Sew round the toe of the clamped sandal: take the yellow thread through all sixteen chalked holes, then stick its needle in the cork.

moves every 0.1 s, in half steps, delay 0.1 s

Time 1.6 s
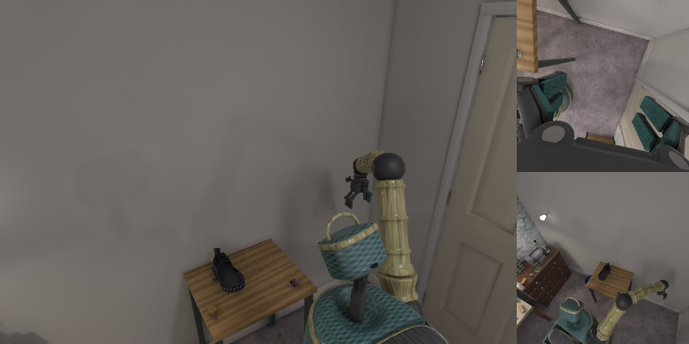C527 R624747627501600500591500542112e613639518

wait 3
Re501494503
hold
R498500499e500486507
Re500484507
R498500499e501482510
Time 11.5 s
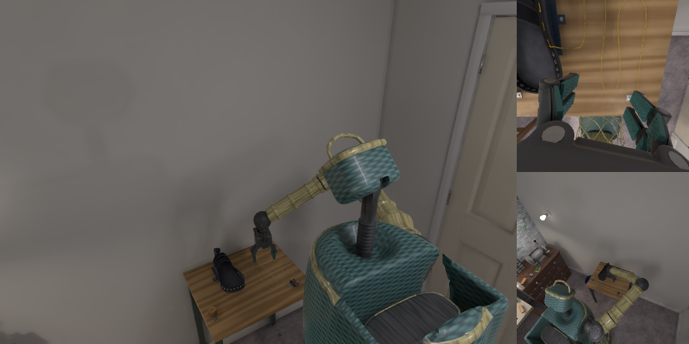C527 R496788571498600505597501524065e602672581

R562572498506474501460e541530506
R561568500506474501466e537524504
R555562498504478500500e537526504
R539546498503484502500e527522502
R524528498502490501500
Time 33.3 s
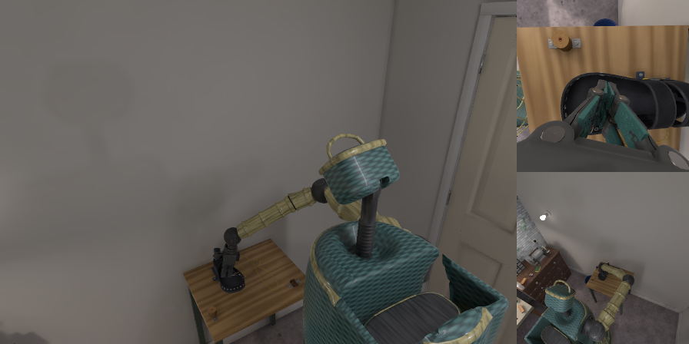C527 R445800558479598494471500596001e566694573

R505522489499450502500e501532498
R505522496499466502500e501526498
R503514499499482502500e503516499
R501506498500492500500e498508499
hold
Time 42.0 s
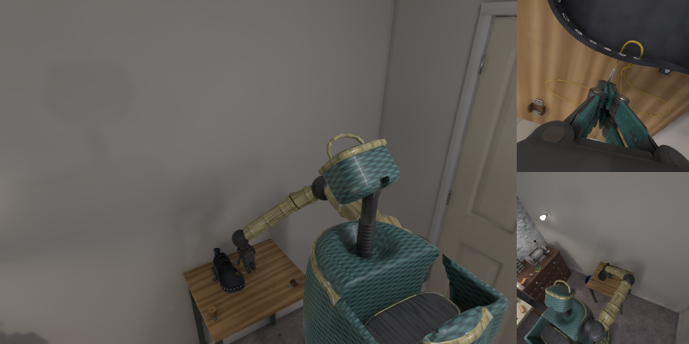C527 R478810580521596517442499581001e566687573

R555468540522498476500e487460494
R564450548527498472500e488444493
R567422552531498468500e479430488
R564400553536498463500e476416481
R552384550541496464500e466410472
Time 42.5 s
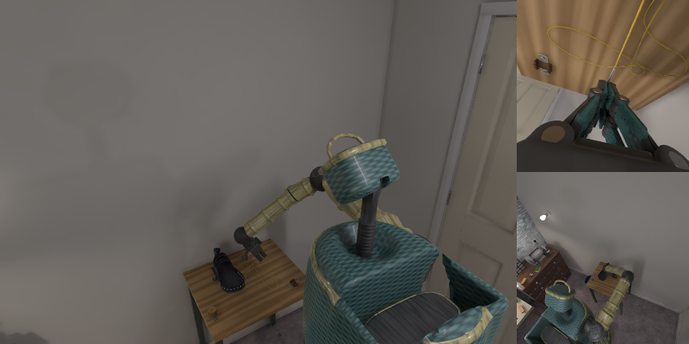C527 R494791593544579542438493578001e563671571

R540376545544494466500e462408466
R527370540544494470500e463410461
R517366534543492475500e465412458
R509362527543490479500e470412456
R504360524541488483500e476412455
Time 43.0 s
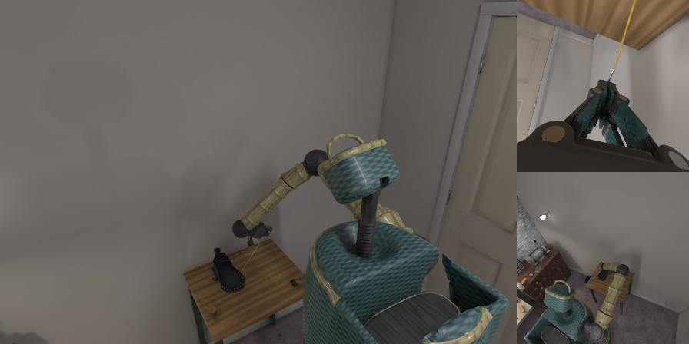C527 R500760602554549569430480569001e555647561

R499362521539488486500e484412453
R496362519537486490500e491414453
R492364516534484495500e500414453
R492366514532482498500e509414454
R491366511529482499500e516416454
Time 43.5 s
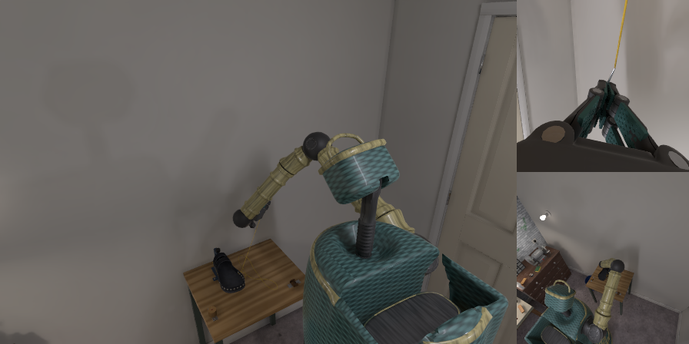C527 R499723607545520587420466549001e554623549

R489366510527480502500e524418453
R488366512525480506500e532418454
R489370510524478507500e540422457
R492370509521478508500e548426459
R492370509518478509500e554430460
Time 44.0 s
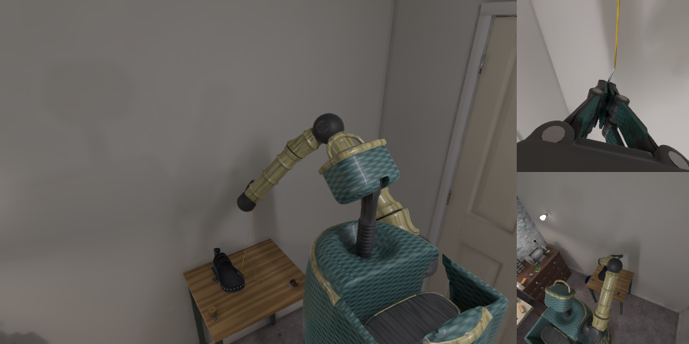C527 R496688610527502596415453524001e564602537

R489368510516478512500e562434460
R490370508515476514500e567438463
R490370508512474514500e572444466
R489370510511474513500e576450471
R489372510511474513500e578458475
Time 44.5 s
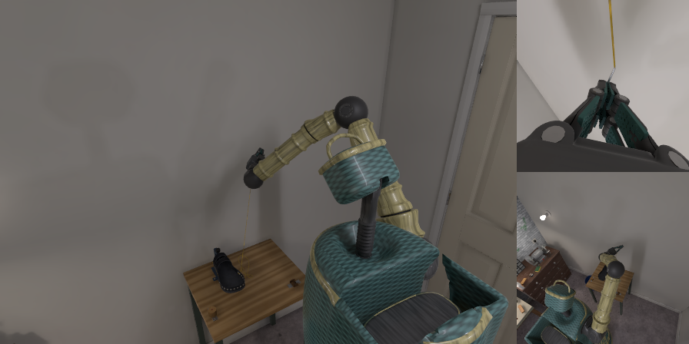C527 R493653613506492599419442500001e582586528

R491370511510474515500e582464477
R492372509507474516500e584468481
R490370508505472515500e585474484
R490368508505472515500e583480487
R492370509503472514500e581488490
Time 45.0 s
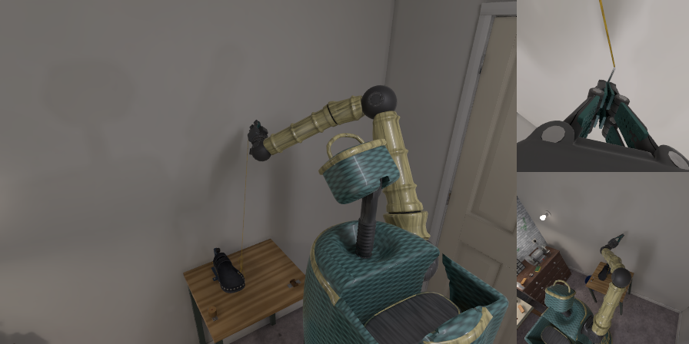C527 R490615615481485597432431476001e604578522

R490370508504470512500e576492495
R489370507504470512500e569498498
R488368504504470512500e561502500
R487368502504470512500e555504503
R488366500504470512500e549504504
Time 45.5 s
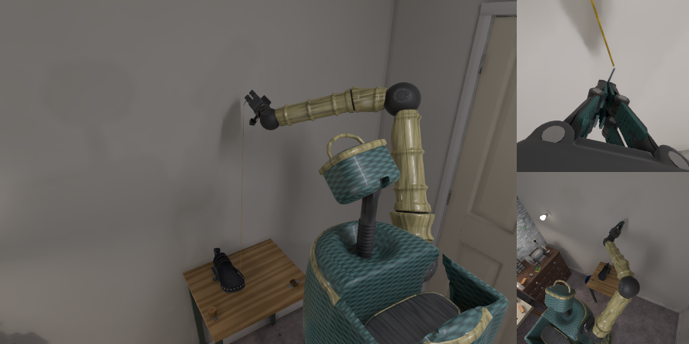C527 R487584617460480589446426459001e621577521

R488364500504470509500e539506505
R488366497504468509500
R486368496504470509500
R484366495504470509500
R482370491503470507500e503518525
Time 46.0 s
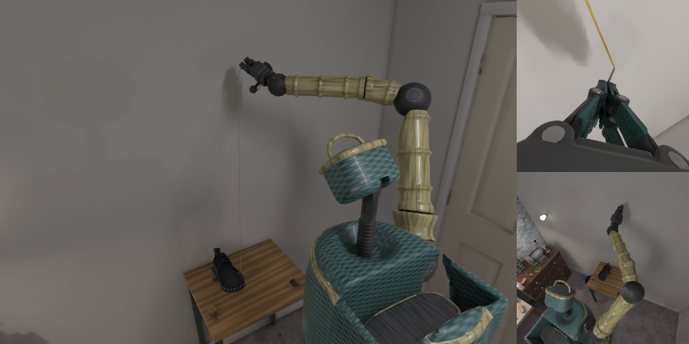C527 R483545615438473573467424444001e626577521

R484368488502470508500e493516526
R486368492502470508500e475500506
R482368487505470508500e455486482
R479370480503470507500
R479378478503472507500
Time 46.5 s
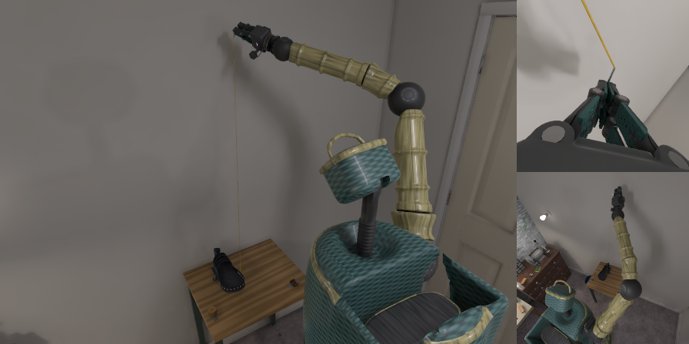C527 R479510612422468553488424436001e617575518

R482392480501476505500
R489414487501484505500
R495436490501488505500
R495458492500492504500
R497476498
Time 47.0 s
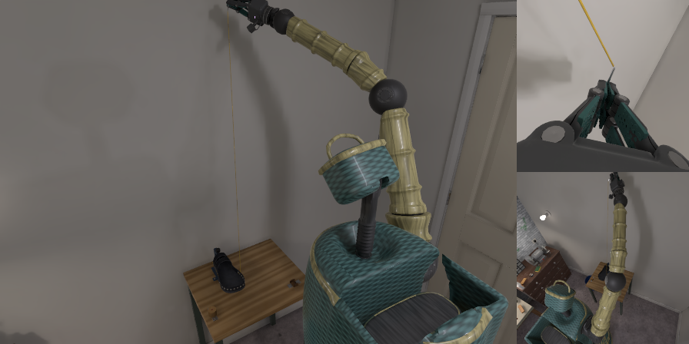C527 R476493609416466542498424435001e600572511

R498488499
hold
R499498497500498500500
hold
R498502499500500500500
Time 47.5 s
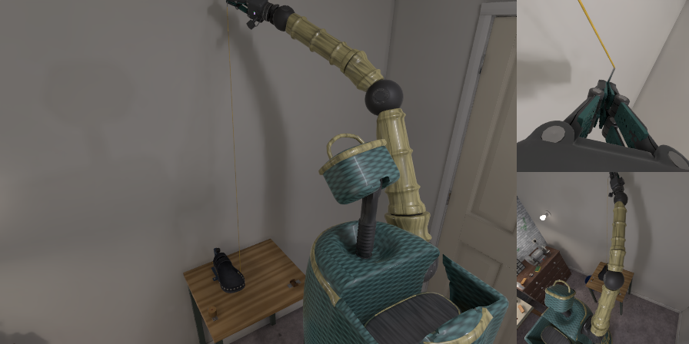C527 R476492609416465542499424435001e598572511

R498500499
R499498497
hold
R500506496
R503520490500504500500
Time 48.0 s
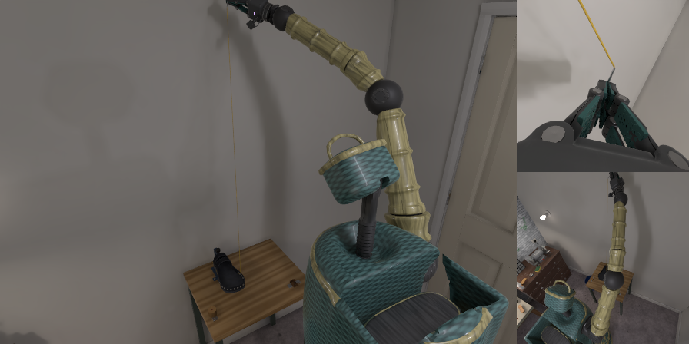C527 R476493608416465542498424435001e599572511

R507544481500508500500
R512576465499512497500
R513602452498518496500e617520538
R513614444498522496500e607526539
R511620443499522495500e584526532
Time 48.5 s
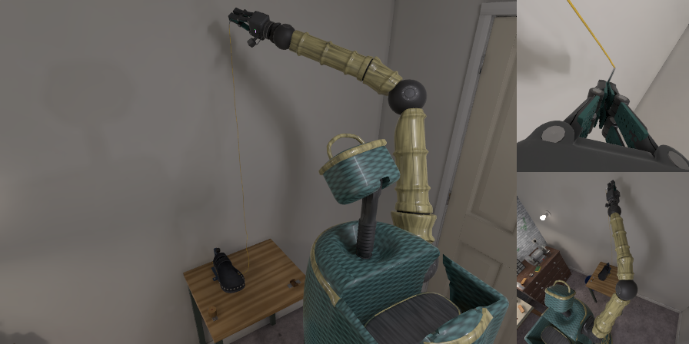C527 R480517597424466556487424436001e625575518

R506622440497524493500e565526528
R508626444496528495500e544516513
R512630461495530497500
R515634476494530499500
R517636492493532500500
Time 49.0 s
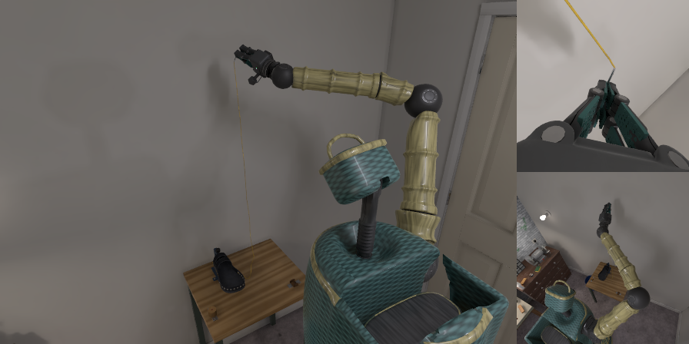C527 R484551585440470574470422445001e636579521

R518638501492532502500e484496500
R519638507490532505500e473498507
R521638508488534509500e459498510
R521638508486534512500e448502516
R520640510482532517500e443506521
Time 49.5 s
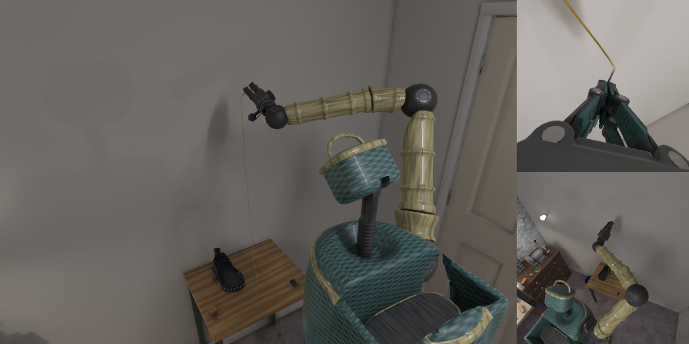C527 R490583586463474589462416460001e630579524

R519640511478528521500e441512527
R519640511472526523500e443518533
R520640510467524524500e447516526
R520640510462522524500e454522533
R518642509456520522500e468536549
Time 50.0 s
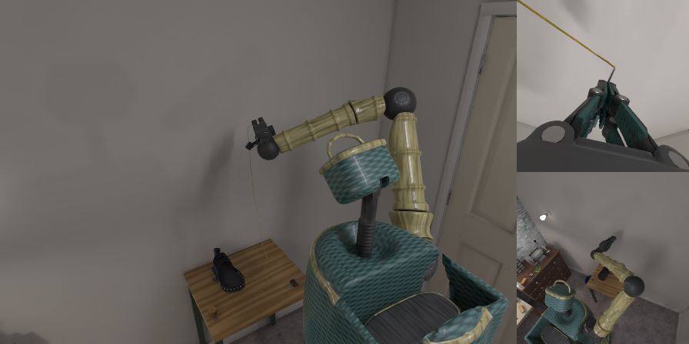C527 R496620587487494599475404491001e617584532

R517642510450518521500e481548559
R517638510445518521500e491554560
R516628508445518518500e499558560
R515622502446518516500e502558558
R511616497445518513500e503558553
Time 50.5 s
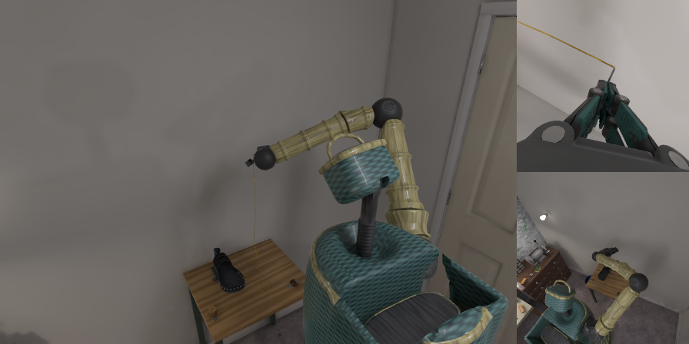C527 R501655588501539592495408539001e615598547

R509610494444520511500e499558551
R508606491447522510500e494560548
R505600489450526509500e489558545
R502598485450530509500e483560543
R497592482453534509500e478560540
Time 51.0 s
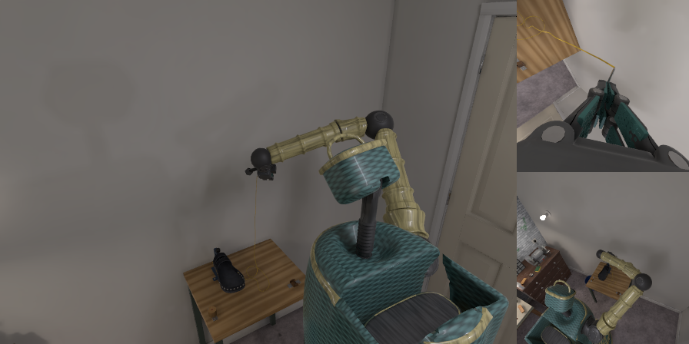C527 R503686585514581557520441578001e613614560

R494588480455538508500e475560537
R490584478460542508500e472560534
R485580475464544509500e472556530
R481578474466546510500e472556527
R476576474470548510500e476556525
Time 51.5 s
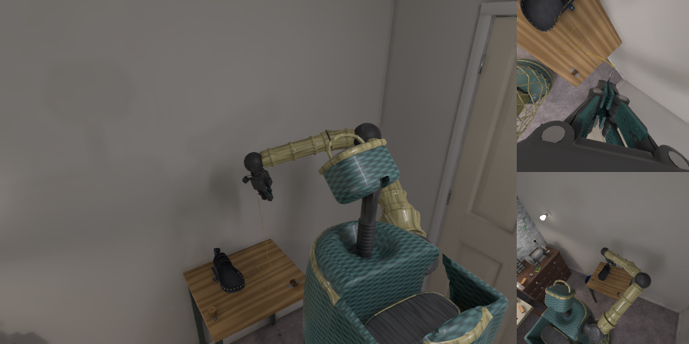C527 R499708579522596518556472578001e605630569

R473574474475552511500e477556523
R471572475479554508500e476552520
R467568478483554508500e478548517
R464570478488556509500e481546516
R463568480492556509500e484542514
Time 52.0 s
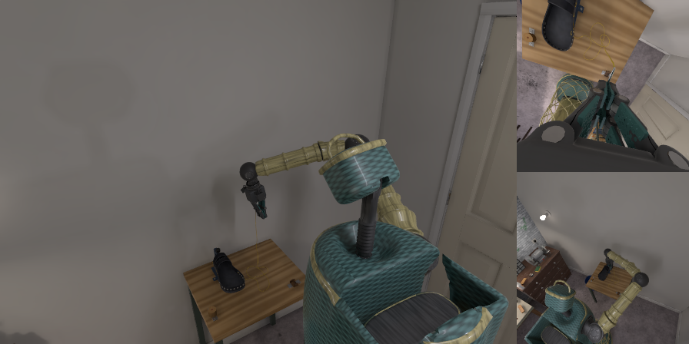C527 R492726573518598494587487547001e599643574

R464568483495558509500e484538511
R463570484498558508500e483534508
R461572488500558507500e480532506
R460572492504558505500e475526503
R461574495505558503500e469522500
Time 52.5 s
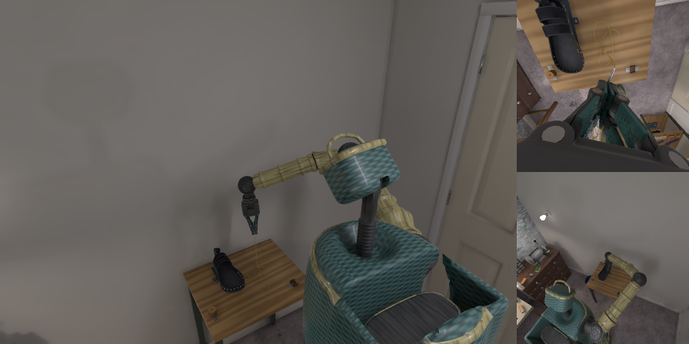C527 R481745569507599486600493496001e592652576

R462576498508556502500e464516497
R462578500511556502500e456514495
R463582503514556499500e447514491
R463588503516556496500e437518488
R464592506518556494500e426520483
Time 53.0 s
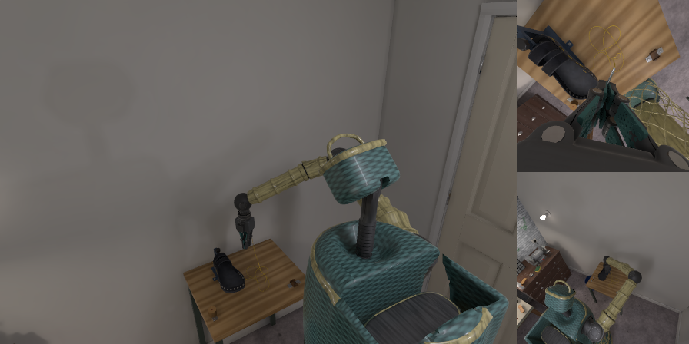C527 R471767569502600493584495445001e579658574

R462596505519556493500e416522477
R461602499520554491500e403534471
R458600488520546491500e401540466
R456582469512526496500e416538468
R460564455505508499500e437534473
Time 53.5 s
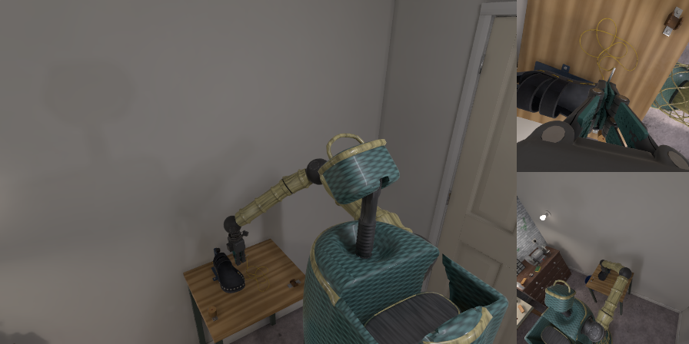C527 R461793567509599505553499415001e555667567

R469552455e453536481
R479548466
R489542484
R496536495
R500524500
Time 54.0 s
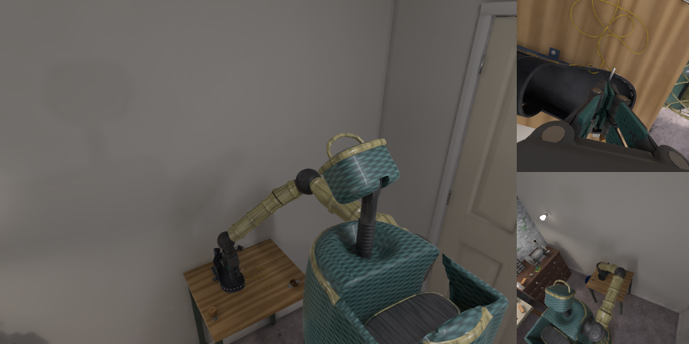C527 R455805560509599506553500415001e547675563

R500512500
hold
hold
R501500498
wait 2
R500504500
